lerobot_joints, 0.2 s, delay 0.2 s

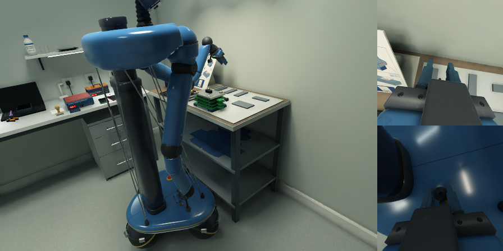R joints -17 -31 50 86 -36 -149, 11 -101 306, 5 62 -78, 100 -7 0, 30. L joints -1 48 101 -1 -106 0, 722 210 994, 68 0 -73, 0 -100 0, 33. Torso joints 459. Base. Camera -430 -992 1296, 49 75 -44, 81 -58 -10
{"right_j1.pos": -17.2, "right_j2.pos": -30.6, "right_j3.pos": 49.8, "right_j4.pos": 86.0, "right_j5.pos": -35.7, "right_j6.pos": -148.7, "right_grip.pos": 32, "left_j1.pos": -0.7, "left_j2.pos": 47.7, "left_j3.pos": 100.8, "left_j4.pos": -0.6, "left_j5.pos": -105.7, "left_j6.pos": 0.3, "left_grip.pos": 35, "t1.pos": 459.2, "forward.pos": 0.0, "left.pos": 0.0, "turn_left.pos": 0.0}

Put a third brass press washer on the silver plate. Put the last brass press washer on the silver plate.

{"right_j1.pos": -15.3, "right_j2.pos": -29.3, "right_j3.pos": 47.5, "right_j4.pos": 84.2, "right_j5.pos": -34.8, "right_j6.pos": -149.3, "right_grip.pos": 21, "left_j1.pos": -0.7, "left_j2.pos": 47.7, "left_j3.pos": 100.8, "left_j4.pos": -0.6, "left_j5.pos": -105.7, "left_j6.pos": 0.3, "left_grip.pos": 35, "t1.pos": 459.2, "forward.pos": 0.0, "left.pos": 0.0, "turn_left.pos": 0.0}
